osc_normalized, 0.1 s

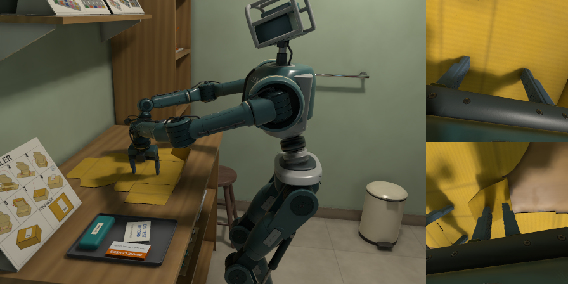R 599 -103 45, 1 28 -96, 4 -96 -28, 20. L 544 30 17, 0 -26 -97, -100 0 0, 89. Base. Camera 112 1383 649, 11 -94 -34, -99 -12 2

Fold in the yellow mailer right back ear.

[0.002, 0.027, -0.040, -0.107, 0.006, 0.001, 0.64, 0.000, 0.000, 0.000, 0.000, 0.000, 0.000, -0.64, 0.000, 0.000, 0.000]
